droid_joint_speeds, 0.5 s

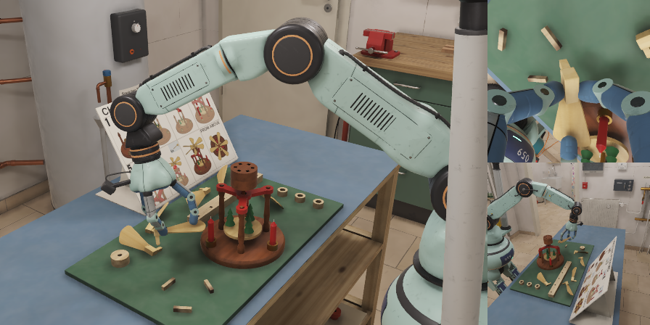R joints -19 43 71 6 74 83, 495 212 123, -29 4 -95, 38 -91 -16, 42, tips 0 -12 146, 12 9 147, -52 30 147. Torso joints 274. Base. Camera -161 903 738, 50 -75 -44, -83 -56 2

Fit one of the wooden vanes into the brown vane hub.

[0.10, -0.62, 0.58, -0.21, 0.04, 1.51, 0.80, 0.000, 0.000, 0.000, 0.000, 0.000, 0.000, 0.000, 0.000, 0.000, 0.000, 0.000, 0.000, 0.000]
